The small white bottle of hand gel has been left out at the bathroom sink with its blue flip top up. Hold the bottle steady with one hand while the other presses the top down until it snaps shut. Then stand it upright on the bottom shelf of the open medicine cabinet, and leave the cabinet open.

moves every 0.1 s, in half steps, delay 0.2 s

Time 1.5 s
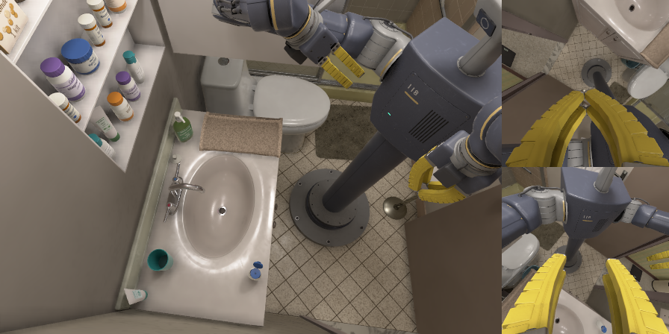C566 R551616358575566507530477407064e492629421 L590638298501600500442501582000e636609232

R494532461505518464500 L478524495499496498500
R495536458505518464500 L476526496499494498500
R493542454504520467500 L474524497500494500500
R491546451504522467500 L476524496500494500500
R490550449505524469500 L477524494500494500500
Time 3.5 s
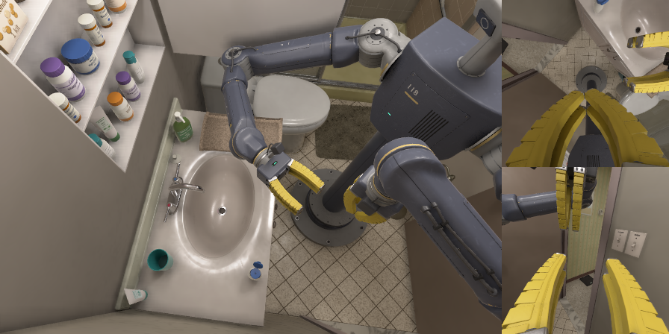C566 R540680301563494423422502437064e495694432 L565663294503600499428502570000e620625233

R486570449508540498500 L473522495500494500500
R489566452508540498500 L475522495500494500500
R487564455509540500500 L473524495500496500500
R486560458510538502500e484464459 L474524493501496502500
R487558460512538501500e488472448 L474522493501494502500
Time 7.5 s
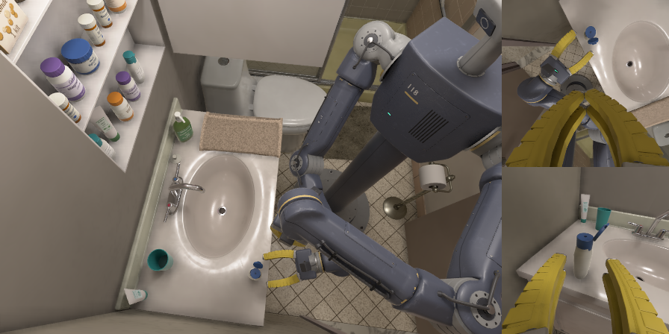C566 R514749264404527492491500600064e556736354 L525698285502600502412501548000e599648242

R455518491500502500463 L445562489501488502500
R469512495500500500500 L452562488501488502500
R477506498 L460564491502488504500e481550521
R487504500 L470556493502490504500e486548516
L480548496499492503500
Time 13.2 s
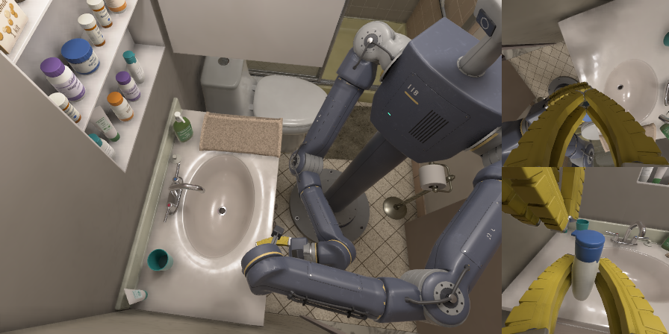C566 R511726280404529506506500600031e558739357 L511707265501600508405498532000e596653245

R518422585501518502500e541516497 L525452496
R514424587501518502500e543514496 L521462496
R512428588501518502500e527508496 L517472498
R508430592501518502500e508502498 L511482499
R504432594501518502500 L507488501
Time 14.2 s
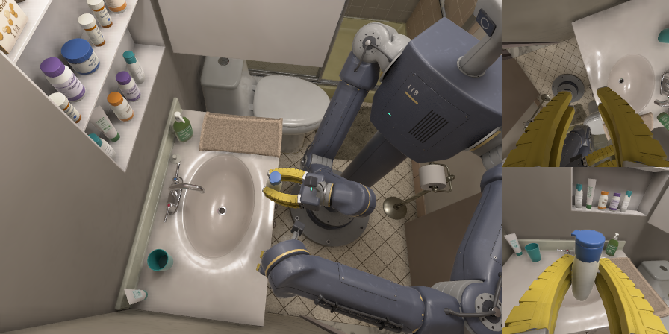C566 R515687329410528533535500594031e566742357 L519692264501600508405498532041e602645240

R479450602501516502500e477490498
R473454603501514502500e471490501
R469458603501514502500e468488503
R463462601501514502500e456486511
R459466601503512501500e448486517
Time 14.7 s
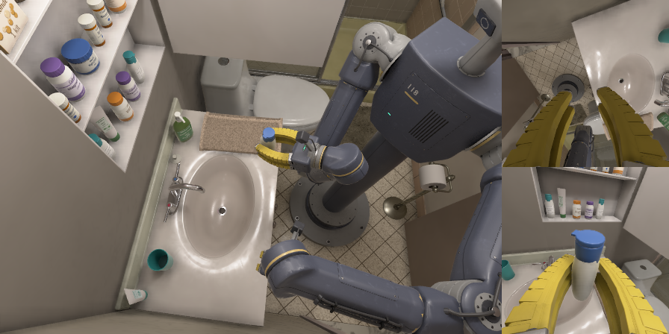C566 R510676353414528543545500589031e561740356 L519692264501600508405498532041e602645240

R454470601503512501500e443486524
R450474601501510502500e437486531
R444480597501510502500e444490535
R439484597500510500500
R437488594500508500500
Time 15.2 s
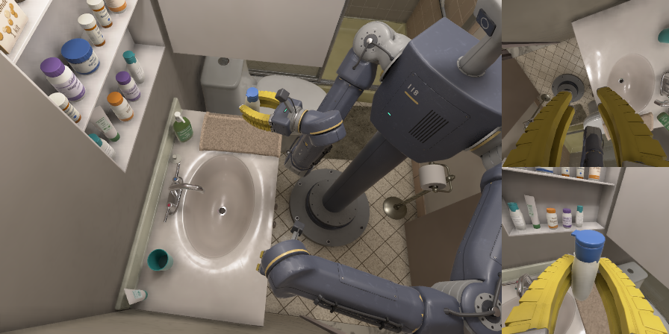C566 R499669379419528552554500584031e547737363 L519692264501600508405498532041e602645240

R432492592501506502500
R428496589501506502500
R425500587501506502500
R421504584
R419508580500502500500
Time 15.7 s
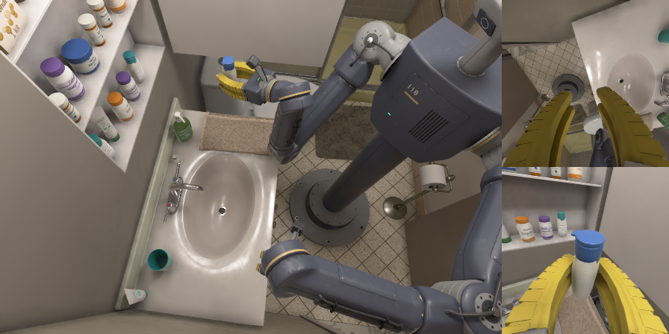C566 R482667403423528557560500580031e533736378 L519692264501600508405498532041e602645240

R416514578500502500500
R414516574
R412520571
R410522567500500500500e478504589
R406526562e480500590
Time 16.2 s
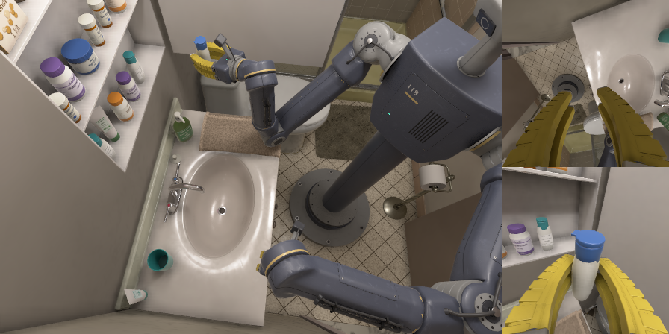C566 R461670424425528559562500579031e525737397 L519692264501600508405498532041e602645240

R407526560e483498582
R415524549e488496566
R428520536
R447514524
R466510512
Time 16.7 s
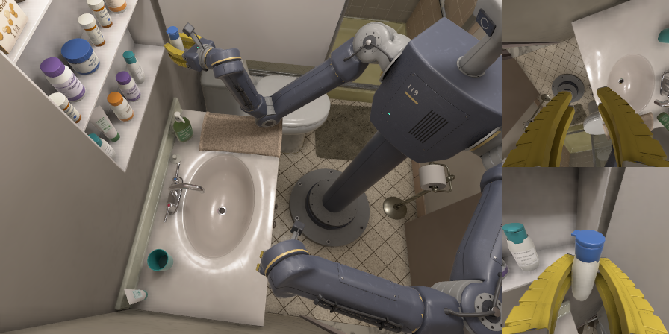C566 R439676439425528560562499578031e521736416 L519692264501600508405498532041e602645240

R482504504
R493502499
hold
hold
R491500500
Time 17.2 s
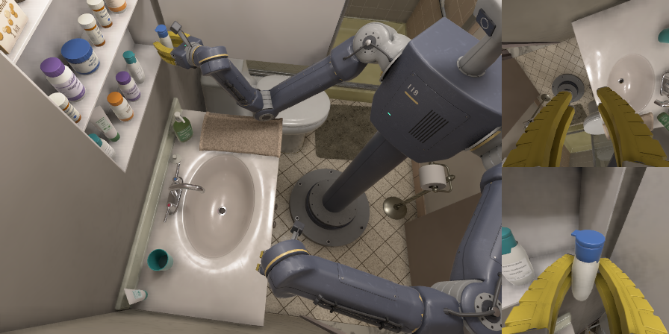C566 R433677441425528559562500579031e520735419 L519692264501600508405499532041e602645240

R481500503
R464500504
R452500506500502500500
R445502507
R444504508
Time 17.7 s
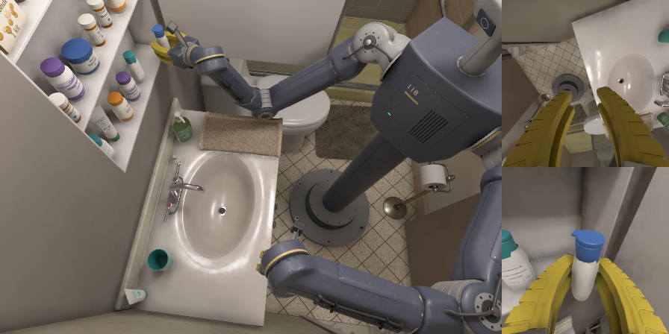C566 R427678442425528560562499578031e517732420 L519692264501600508405499532041e602645240

R445510507501500502500
R449514505
R463518503500502500500
R481518503
R493518499
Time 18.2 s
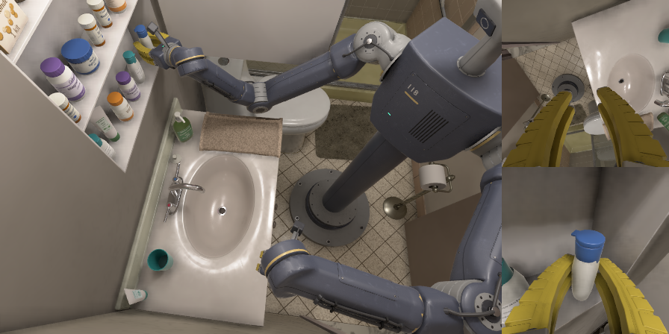C566 R413680444426527561563499577031e513727424 L519692264501600508405499532041e602645240

R498514501
R498508501
hold
hold
R499502498500500500515
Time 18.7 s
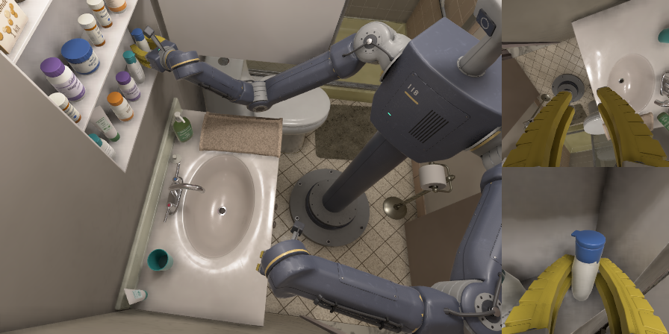C566 R412683444426527562564500577031e514728425 L519692264501600508405498532041e602645240

hold
R500500500
R500500500
R504500496
R514498488
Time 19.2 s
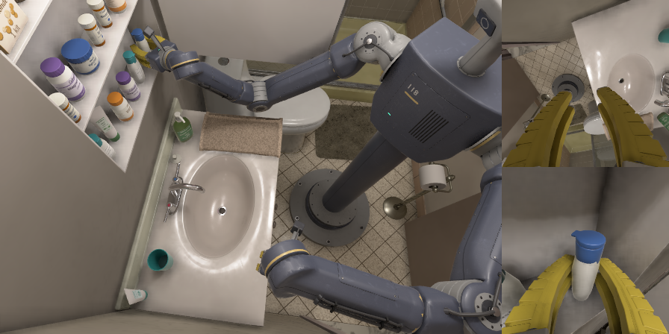C566 R412683444426528562564500577038e514728425 L519692264501600508405499532041e602645240

R529498477
R541496466500498500500
R552494456
R556492452
R556494454500500500500
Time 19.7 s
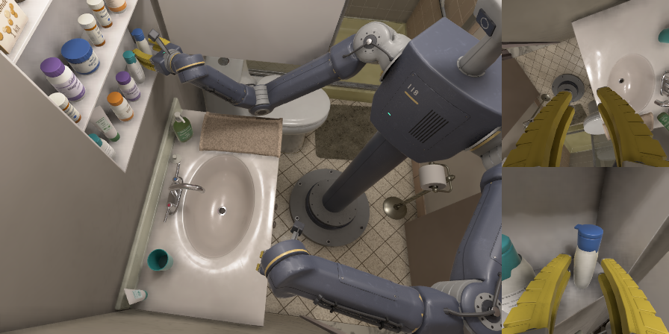C566 R419682438425527561563500578049e517732419 L519692264501600508405499532041e602645240

R547496461500498500500
R534496474
R521496483
hold
R503500496
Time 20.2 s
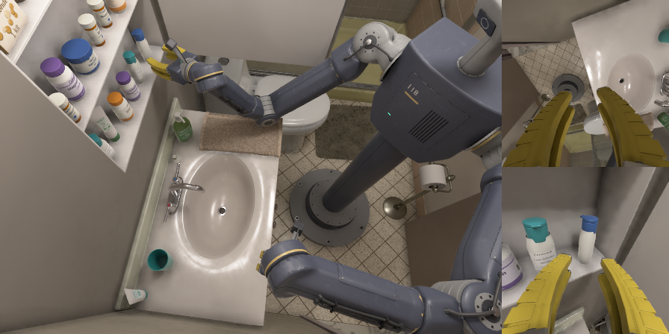C566 R430681429424527559562500579049e521736411 L519692264501600508405499532041e602645240

hold
hold
hold
hold
hold
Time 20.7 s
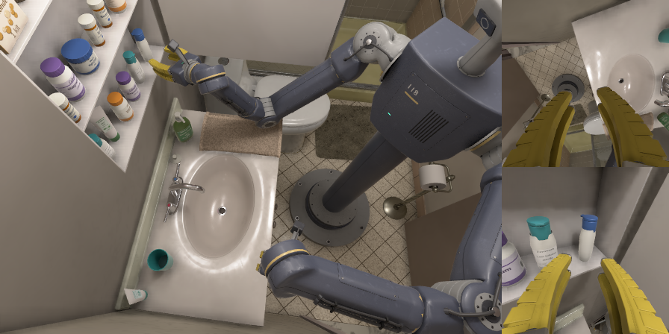C566 R431681428425527560562500578049e521736411 L519692264501600508405499532041e602645240

hold
hold
hold
hold
hold
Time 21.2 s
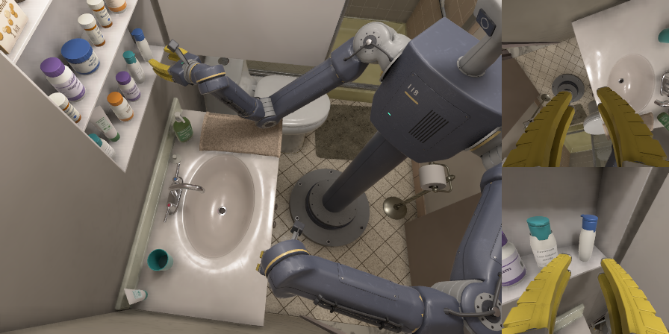C566 R431681428425527560562500578049e521736411 L519692264501600508405499532041e602645240

done
